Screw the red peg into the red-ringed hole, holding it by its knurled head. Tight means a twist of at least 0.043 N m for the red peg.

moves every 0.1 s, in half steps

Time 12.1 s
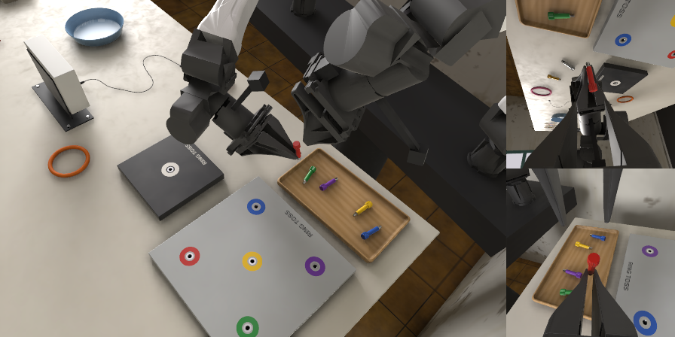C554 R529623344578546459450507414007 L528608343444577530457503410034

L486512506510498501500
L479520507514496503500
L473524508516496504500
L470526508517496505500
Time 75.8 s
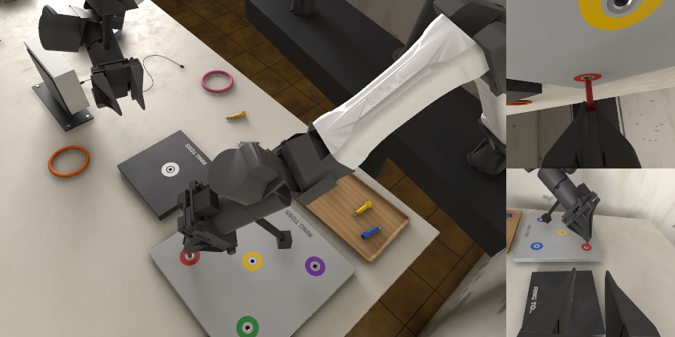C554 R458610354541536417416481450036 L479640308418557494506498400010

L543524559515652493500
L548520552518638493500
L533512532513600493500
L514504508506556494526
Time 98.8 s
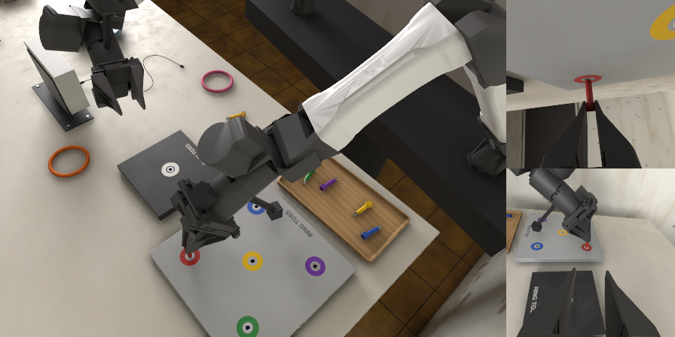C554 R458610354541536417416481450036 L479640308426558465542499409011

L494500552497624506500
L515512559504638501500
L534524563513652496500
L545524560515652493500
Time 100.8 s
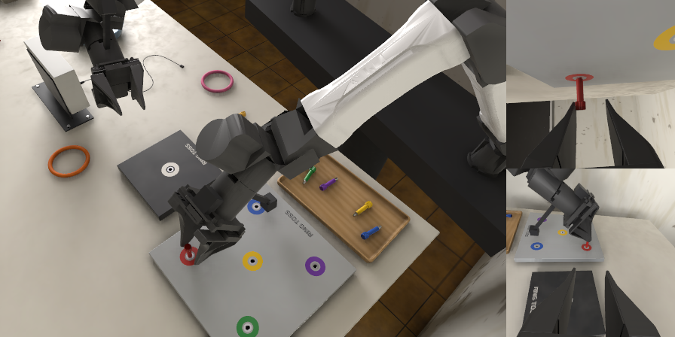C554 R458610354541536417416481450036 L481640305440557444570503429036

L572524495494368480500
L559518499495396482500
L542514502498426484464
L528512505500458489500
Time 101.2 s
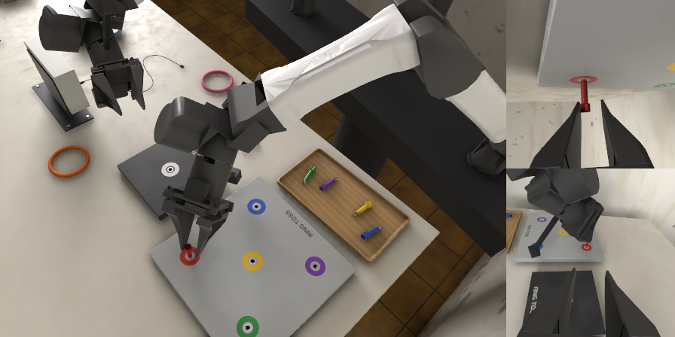C554 R458610354541536417416481450036 L481640306471559424594505467014

L514510505501482490500
L521512501498494487500
hold
hold
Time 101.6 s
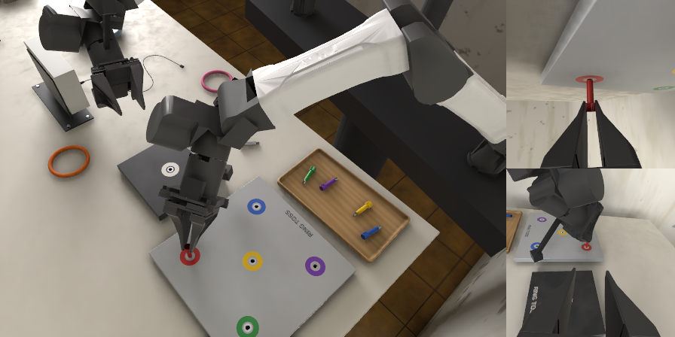C554 R458610354541536417416481450036 L481640307474559423596505471011

L484496502496542493500
L453480508493584499500
L447474515489612500500
L445474522486622503500
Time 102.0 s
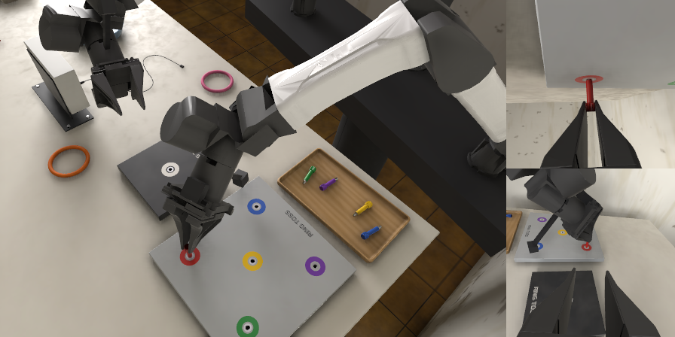C554 R458610354541536417416481450036 L480640306457559432585502447010

L447472526485622507500
L450474532483620512500
L460478539487618513500
L470484543492618511500
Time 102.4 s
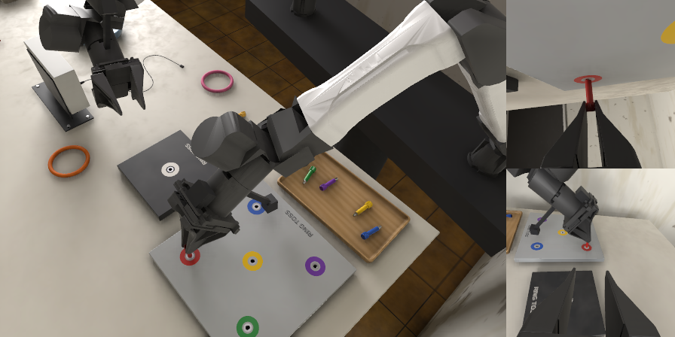C554 R459610354541536417416481450036 L479640308431558458551499414010

L482490547493620510500
L494498552497622506500
L515512559504636501500
L536524563513650496500
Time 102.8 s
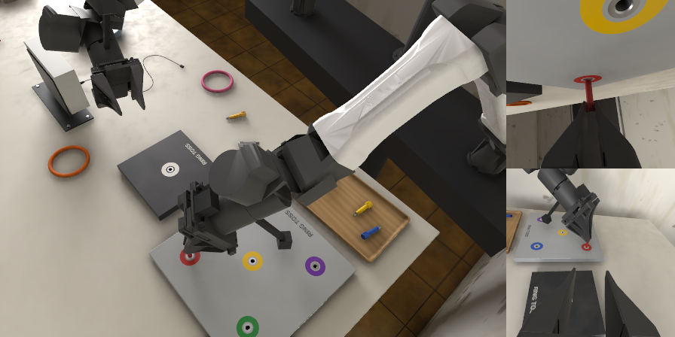C554 R459610354541536417416481450036 L479640308418557494506498400010

L545524560515652493500
L548522552517638491500
L532514533513602493500
L513504510506556494526
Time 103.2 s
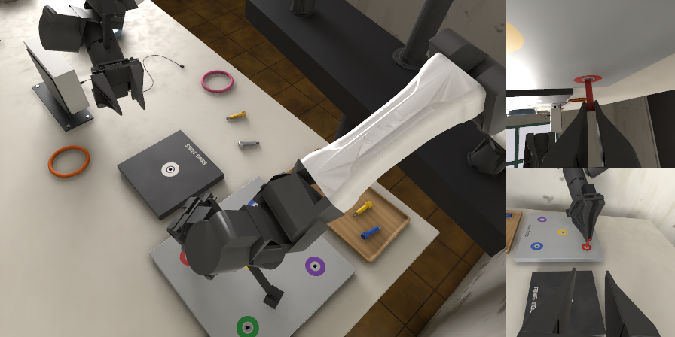C554 R459610354541536417416481450036 L479640309429557540450499413010

L490492482501490499500
L472478459499432504500
L472474451500400508500
L465462444499384516500
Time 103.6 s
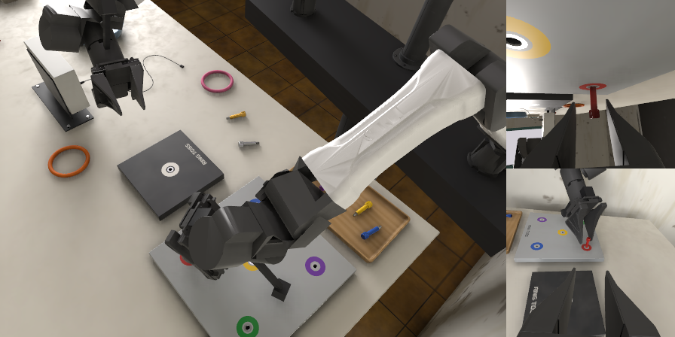C554 R458610354541536417416481450036 L481642309425560528467502406036

L468458441499382521500
L476462444502384521500
L492470451502386518500
L505480457502388513500
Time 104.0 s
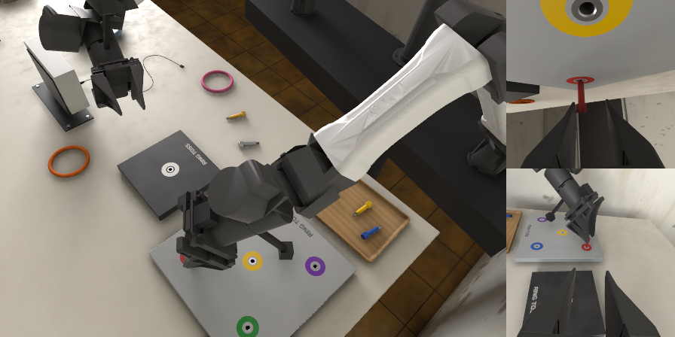C554 R459610354541536417416481450036 L479640306418557494509502400036

L519490463500388508500
L532498467500386503500
L551510477499372496500
L566520486496360487500
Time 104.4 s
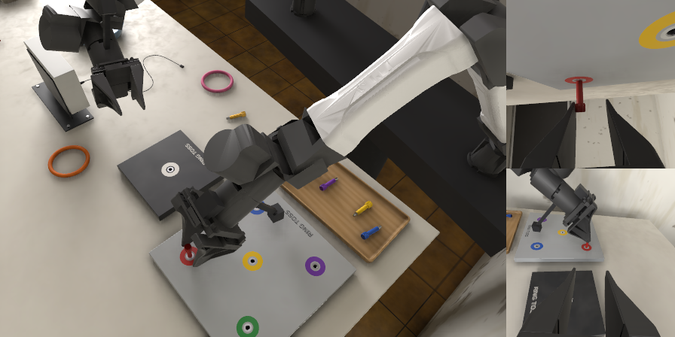C554 R458610354541536417416481450036 L481640305432557453558503419036

L571522490493358485500
L571524496493370482500
L559518499495396482500
L542512499497426486464
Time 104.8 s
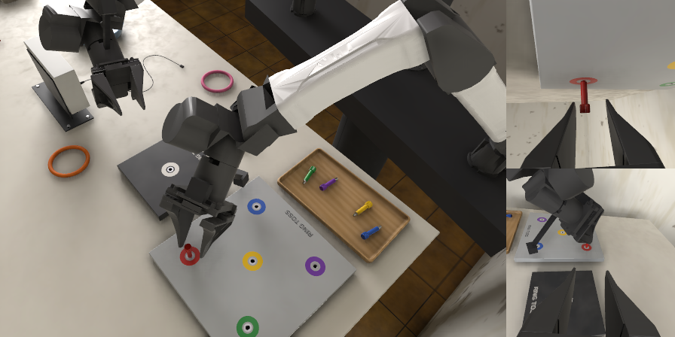C554 R459610354541536417416481450036 L482641306464558427590502457036

L527510501500458489500
L514512505501482493500
L521514501498494487500
hold
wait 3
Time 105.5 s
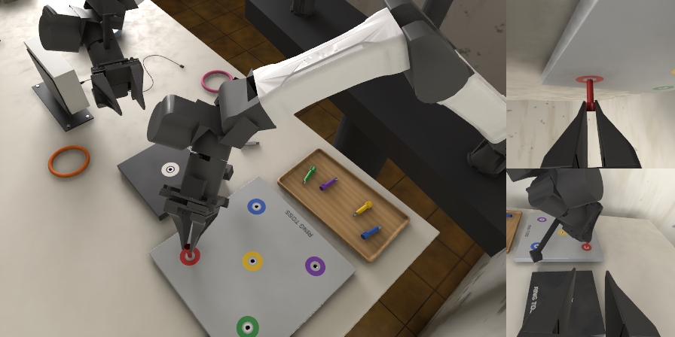C554 R458610354541536417416481450036 L481640307474559423596505471011

L483498503496542493500
L453484508493584499500
L445478516489612500500
L442478522487622502500
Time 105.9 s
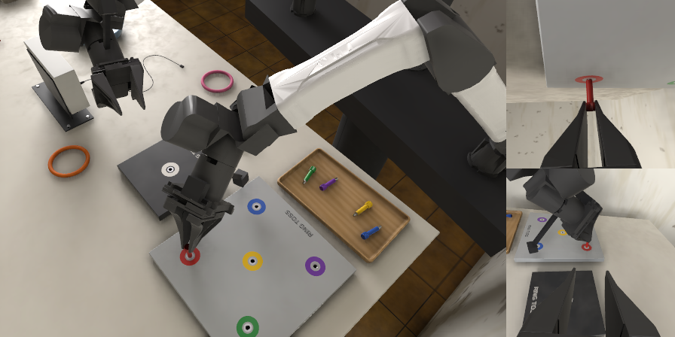C554 R458610354541536417416481450036 L480640307457559432585501447010

L445476528485622507500
L448476533486620512500
L457480539490620513500
L468486544492622511500
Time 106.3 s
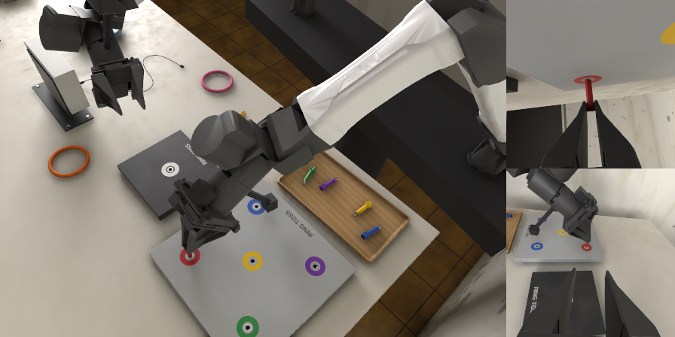C554 R459610354541536417416481450036 L479640308431558457552498415010

L480492547496622510500
L491500552497624509500
L512512559506638503500
L532522565511650497500
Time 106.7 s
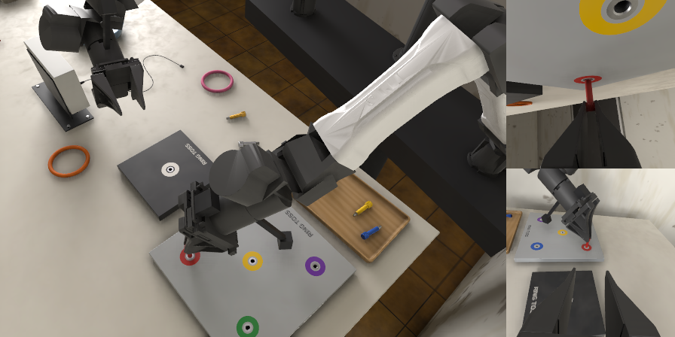C554 R459610354541536417416481450036 L479640308418557494506498400010

L542522560517650494500
L545520552518638493500
L533518529513602493500
L517514508506562494526
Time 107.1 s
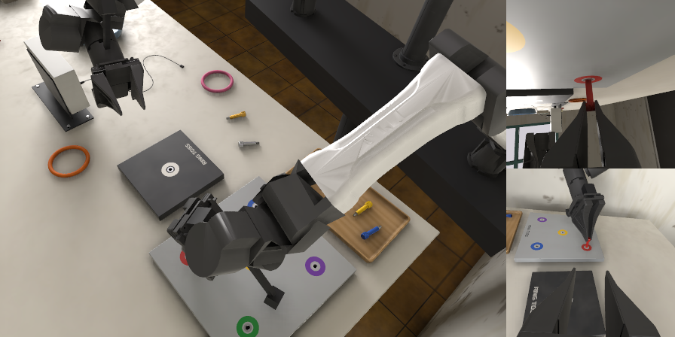C554 R459610354541536417416481450036 L480640309429557541450500413010

L513514501
hold
L511510505503508494500
L507506507501498496500
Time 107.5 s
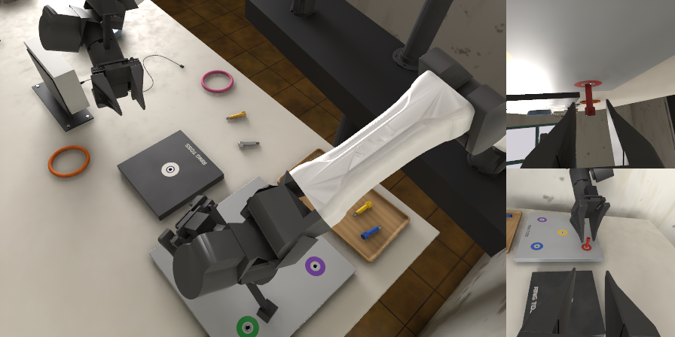C554 R459610354541536417416481450036 L480641308434559546443500418036

L486488489500460503500
L466470469499418510500
L455454454496392516500
L450448443496382521500
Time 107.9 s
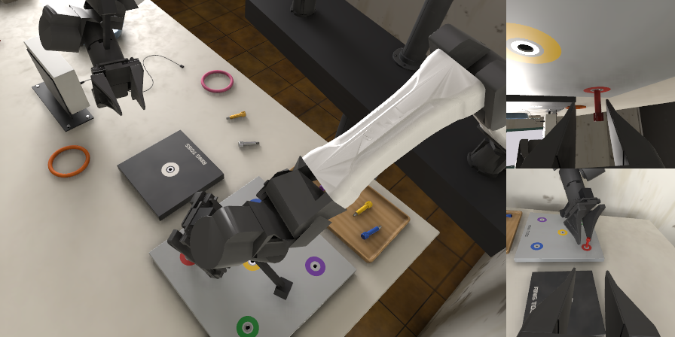C554 R459610354541536417416481450036 L481642309426561528467503406036

L459450438498382523500
L475458442500384523500
L491468449500386517500
L506480456500388514500
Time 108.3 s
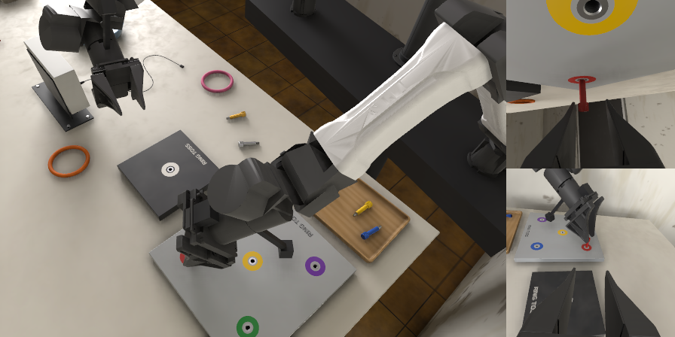C554 R459610354541536417416481450036 L479640306418558494509502400036

L518488462500388508500
L532498467500386503500
L549508475499372496500
L565518485496360487500
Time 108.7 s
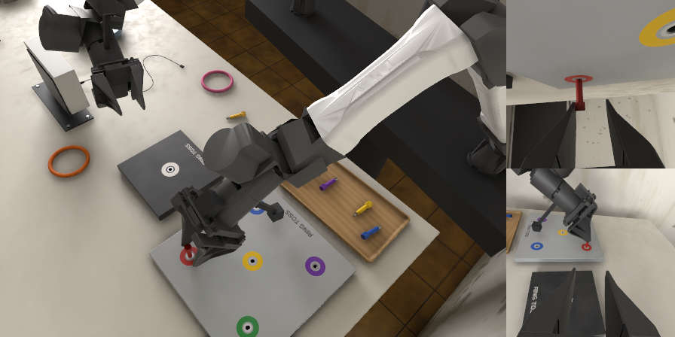C554 R459610354541536417416481450036 L481639305433557453559503419036

L569522492494360483500
L571526499494370480500
L559520502495396482500
L544514504497426486464
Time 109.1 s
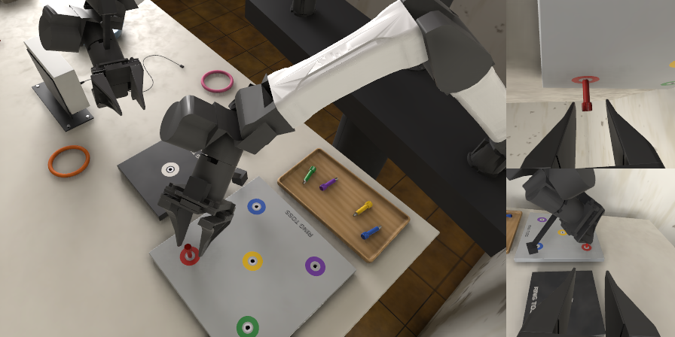C554 R459610354541536417416481450036 L482640306468558426592502461036

L530510504500458489500
L514508505501482493500
L518510501500494489500
hold
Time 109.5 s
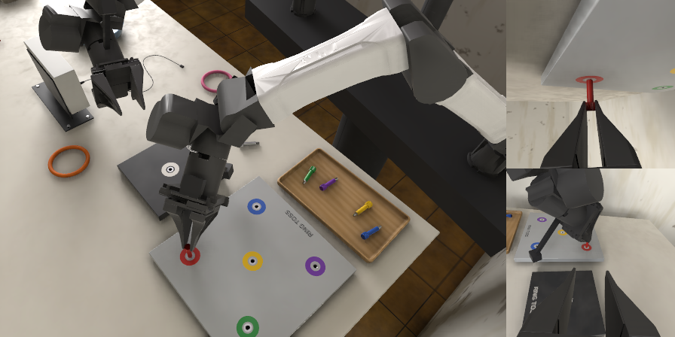C554 R459610354541536417416481450036 L481640307475559423596504471011

hold
hold
L518508498498500490500
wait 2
L482496502496544496500
L453482505493584502500
L445478511490612504500
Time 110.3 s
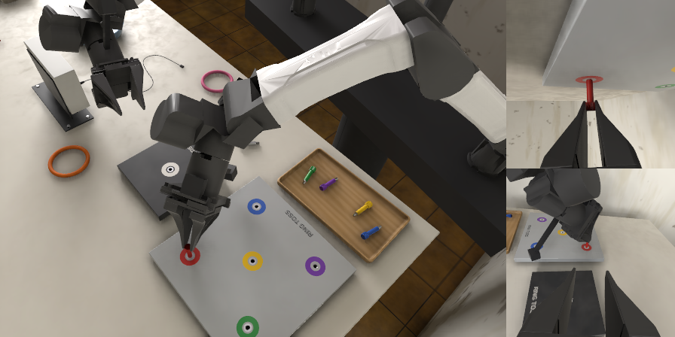C554 R459610354541536417416481450036 L481640307468558425593503463011

L444476518487622504500
L445474525486622509500
L448474531485618513500
L458478537489618514500
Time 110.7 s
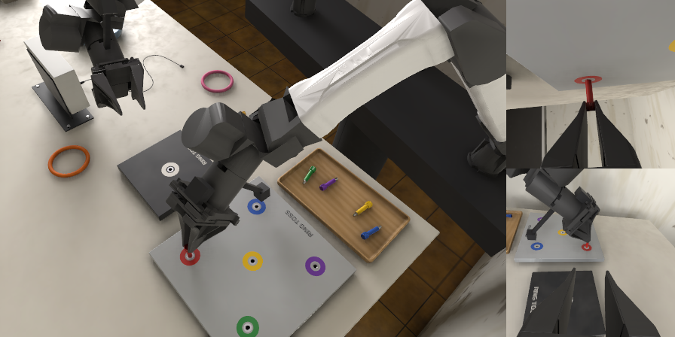C554 R459610354541536417416481450036 L480640307439559447565499424010

L468484542492618514500
L478490546495620511500
L490498551497624509500
L511510558506638503500
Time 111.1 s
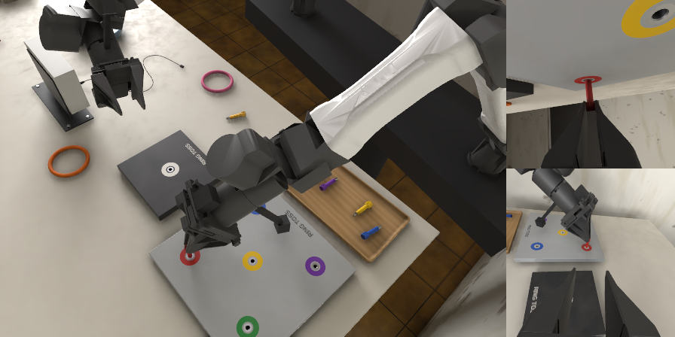C554 R459610354541536417416481450036 L480640308421558478525498403011

L531522563511650497500
L539522560517650494500
L542520552517638494500
L529516531511602494500
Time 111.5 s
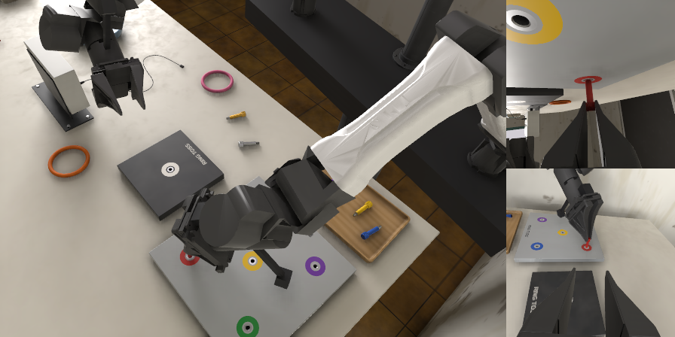C554 R459610354541536417416481450036 L480640309423558527466499406010

L514514508506562494525
L509514503503534494500
L510512501503516494500
hold
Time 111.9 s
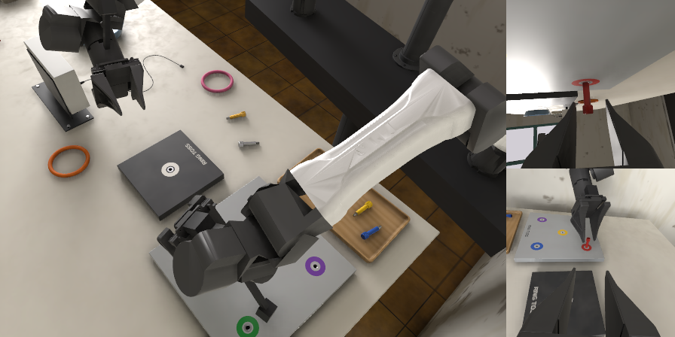C554 R459610354541536417416481450036 L480641308433558545444499417035

L507506507503498497500
L487488487500460503500
L468468467499420510500
L458454451496392516500
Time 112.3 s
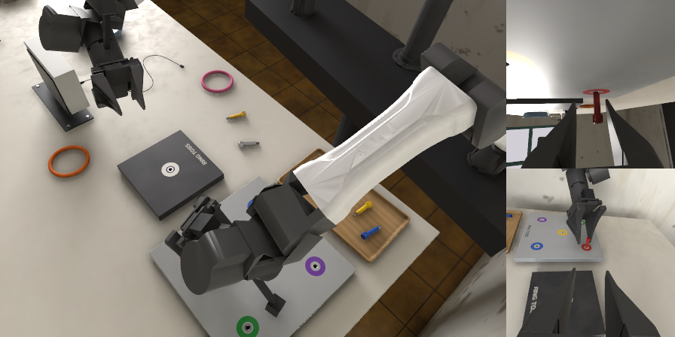C554 R459610354541536417416481450036 L482643310433560544447503415035

L451448441496382521500
L459454438499382524500
L475460442500384523500
L491468452502386518500
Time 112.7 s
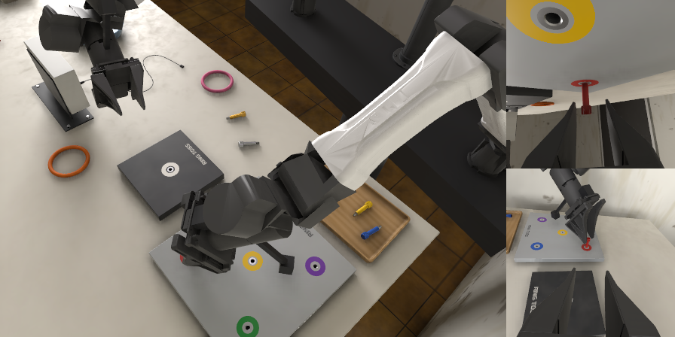C554 R459610354541536417416481450036 L480641306419559504497502400035

L505478457502388513500
L518486462500388508500
L531496466500386503500
L549508475497372494500
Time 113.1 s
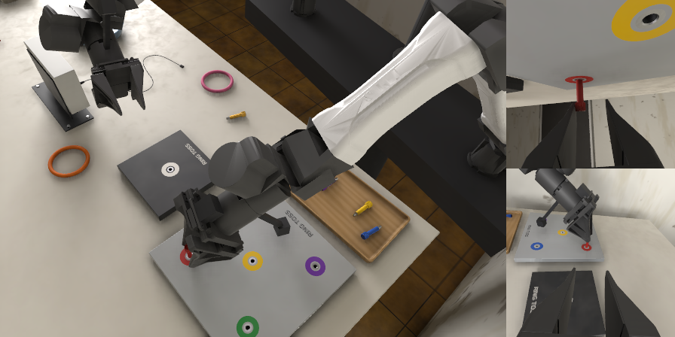C554 R459610354541536417416481450036 L480640305423557471537503407036

L563520483493360487500
L568522490491358483500
L568526496493370482500
L558518500495396482500
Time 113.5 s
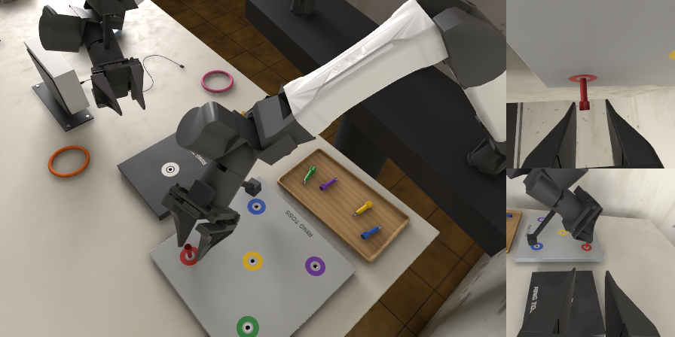C554 R459610354541536417416481450036 L481640306455558432584502446035

L542512502497426486464
L527510504500458489500
L514512505501482493500
L517512503501496490500
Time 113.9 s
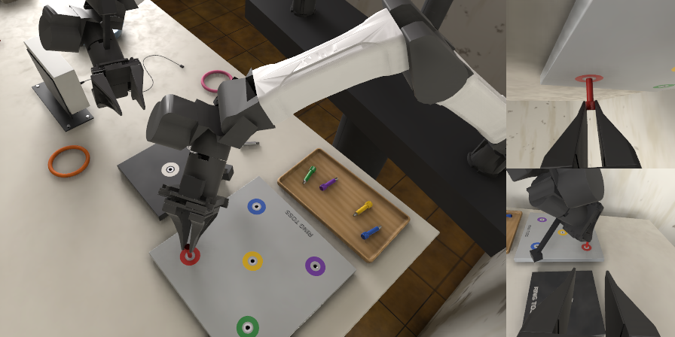C554 R459610354541536417416481450036 L481640307475558423596503471010

hold
hold
L485498504499534496500
L458484506496570501500
L448480514492608503500
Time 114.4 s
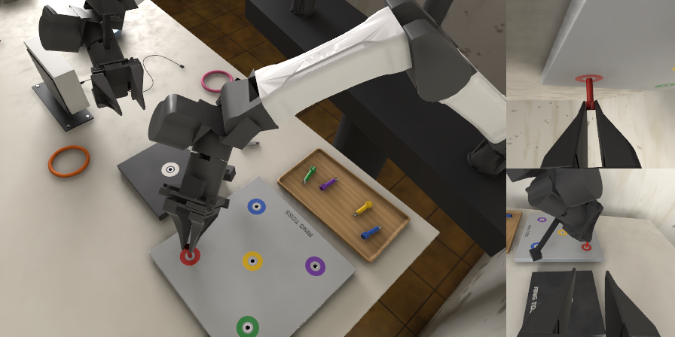C554 R459610354541536417416481450036 L481640306473558423595503468010

L447478524487638504500
L455482535487662504500
L470490546487676504500
L487498554490684504500
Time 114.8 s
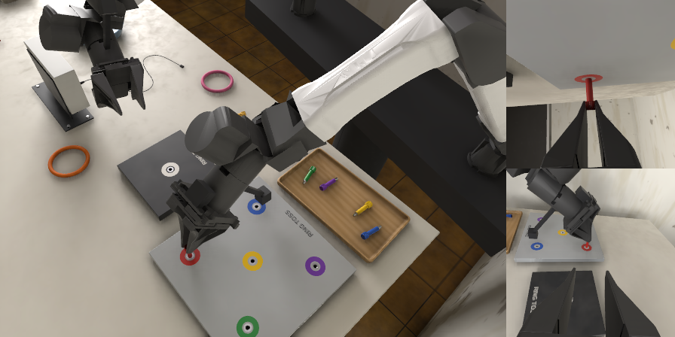C554 R459610355541536417416481450036 L480640307435559452560501420010

L504508562497684503500
L522516563503676500500
L538524559508662497500
L543524553511642494500
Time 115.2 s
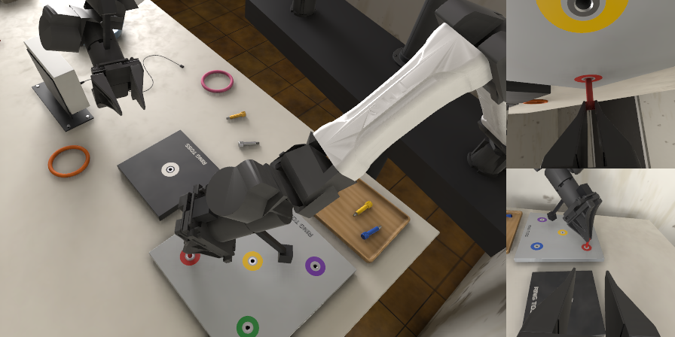C554 R459610354541536417416481450036 L479640308419558509490500401010

L543522545513620493500
L530518524507584493500
L516514504503552494526
L511514500500528494500
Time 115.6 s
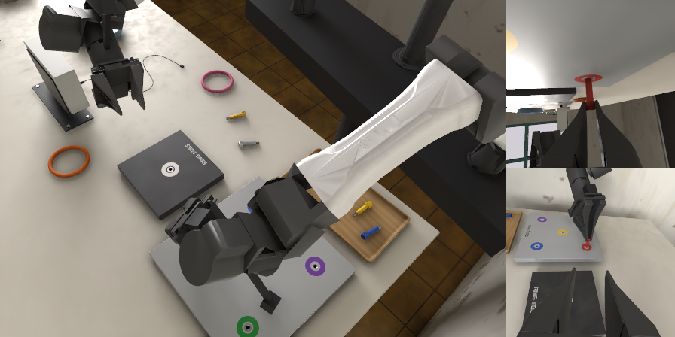C554 R459610354541536417416481450036 L480640309431557544447500415022

hold
hold
L506504506503498497500
L486486486501460504500
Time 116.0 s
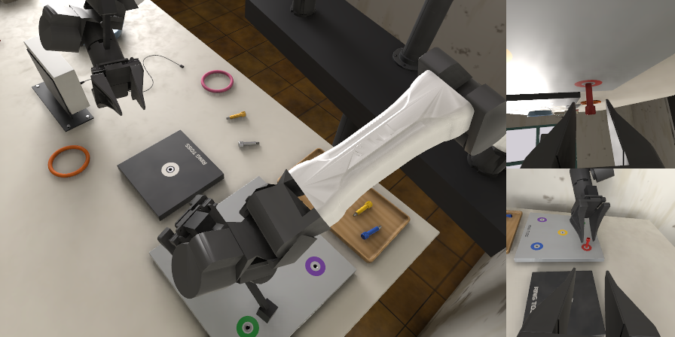C554 R459610354541536417416481450036 L480641308434559546443500418036

L466468467499418510500
L457454453499390516500
L451448444496380521500
L461452440496380524500
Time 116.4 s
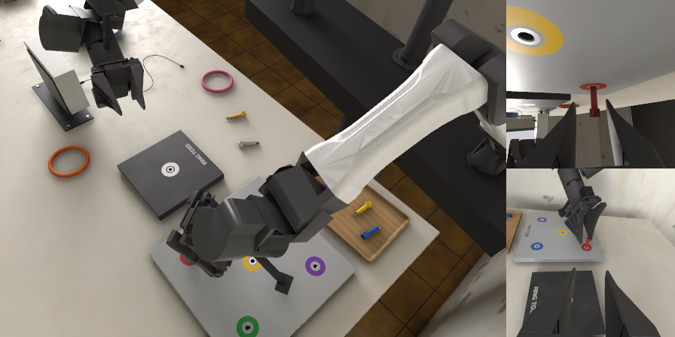C554 R459610354541536417416481450036 L481641309424561523473502404036

L475460442500384523500
L491470449499386518500
L506480456500386514500
L521490461500388508500
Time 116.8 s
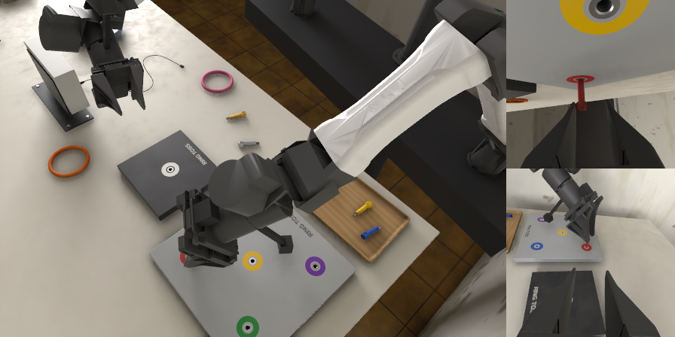C554 R459610354541536417416481450036 L480640305419557484521502402036

L531498466500384503500
L548510474499372496500
L563520483496358487500
L569526492494358483500
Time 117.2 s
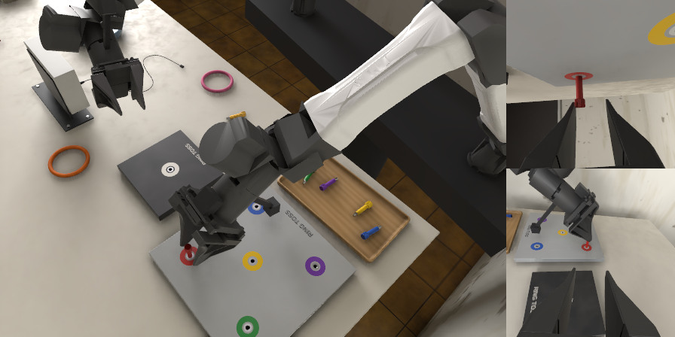C554 R459610354541536417416481450036 L481639305436557448565503424036

L568526499494368480500
L545518505496402485500
L519512510498438490464
L514512508500466492500
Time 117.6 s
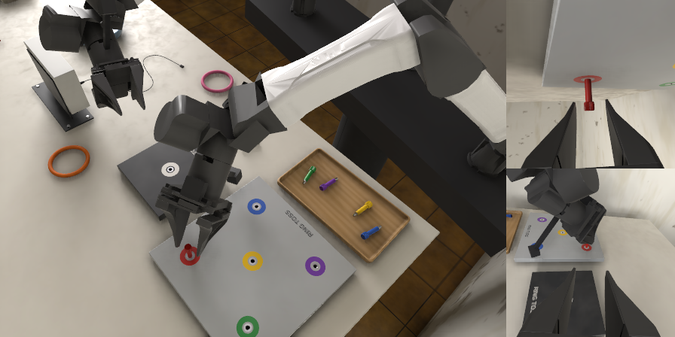C554 R459610354541536417416481450036 L481640306470558424593502464025

hold
hold
hold
hold
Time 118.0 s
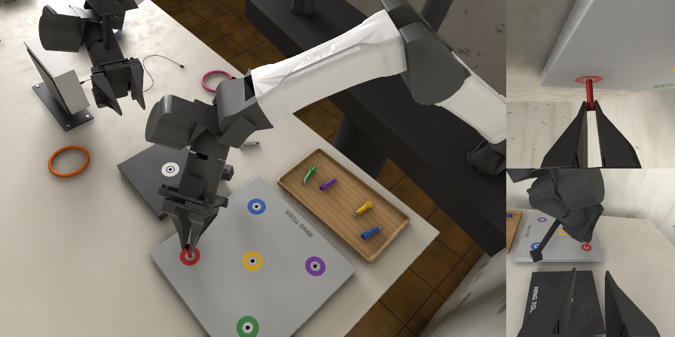C554 R459610355541536417416481450036 L481640307475558423595502470010

L489498503500526497500
L466486506499556501500
L455480512496590504500
L451480519493616504500
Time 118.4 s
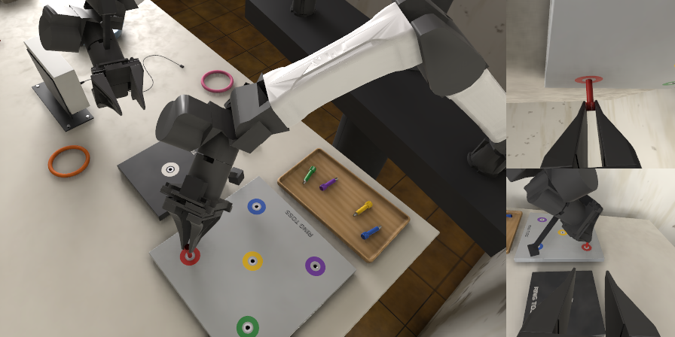C554 R459610354541536417416481450036 L480640306461558429588502453010

L455482526490634504500
L462488536489648506500
L475494543490654504500
L488500550494658503500
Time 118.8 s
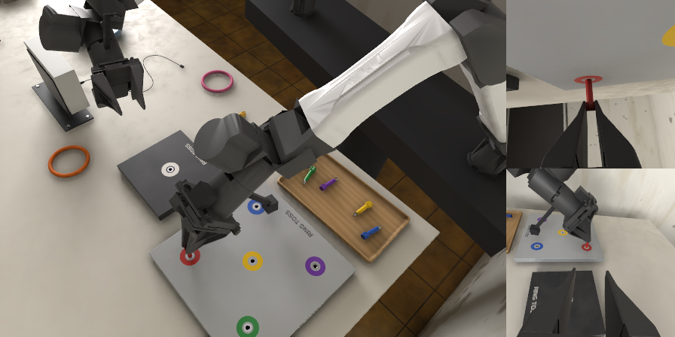C554 R459610355541536417416481450036 L479640307429558460550500413011

L505512555499658499500
L522522558506656494500
L533526557507648493500
L543526553511638491500
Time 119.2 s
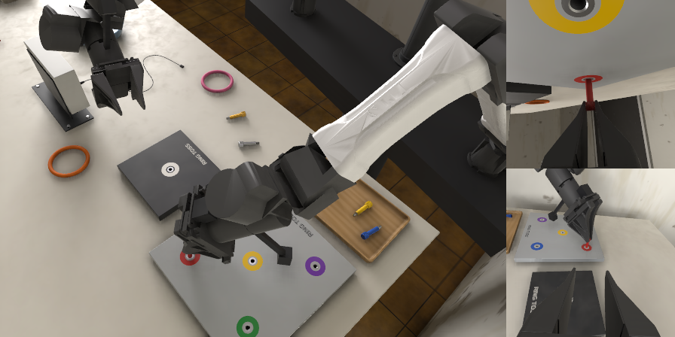C554 R459610354541536417416481450036 L479640308419558509489500401011

L545524546511620491500
L542520538510600493500
L530518521506572494500
L518516507503544494500
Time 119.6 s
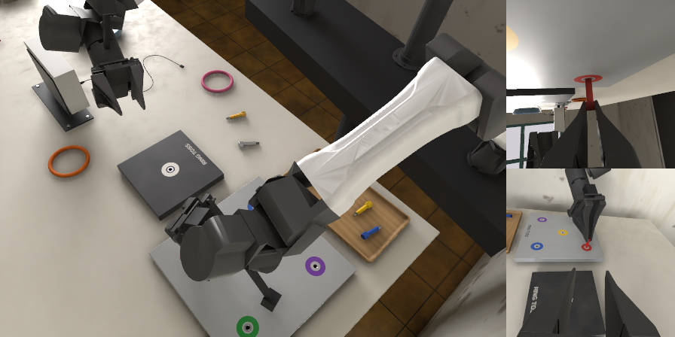C554 R459610354541536417416481450036 L479640309428557540451500413011

L516516504500526494500
hold
hold
L514516505500506494526
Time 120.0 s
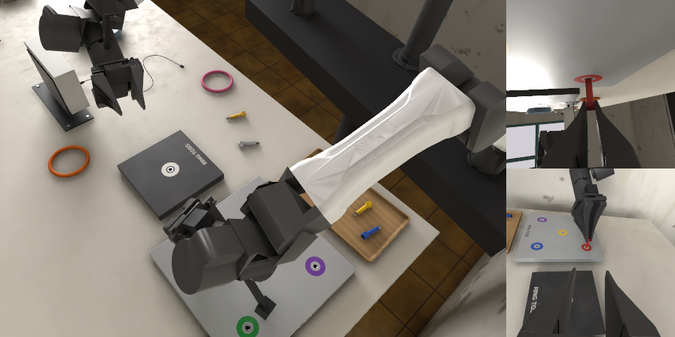C554 R459610354541536417416481450036 L480640309433557547443500418010

hold
L513514504
hold
L506500500500502500514
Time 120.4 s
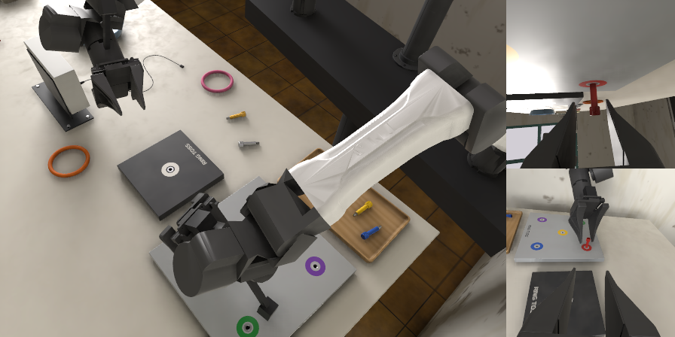C554 R459610354541536417416481450036 L481641309434559547442501418047

L511482497
L521462493
L535440492501504499500
L551428494503504497500
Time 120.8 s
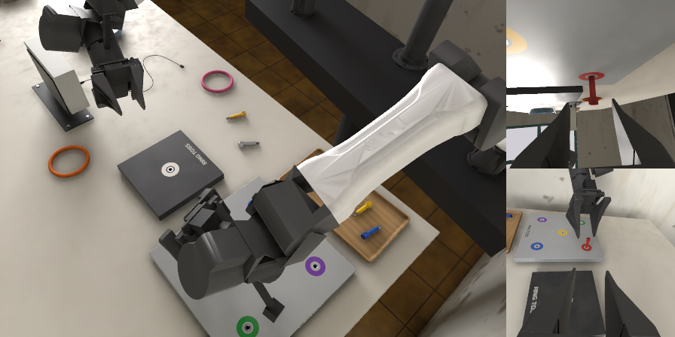C554 R459610354541536417416481450036 L483636307434559547442500418050

L562426499
L571426502
L571428502
L568432499
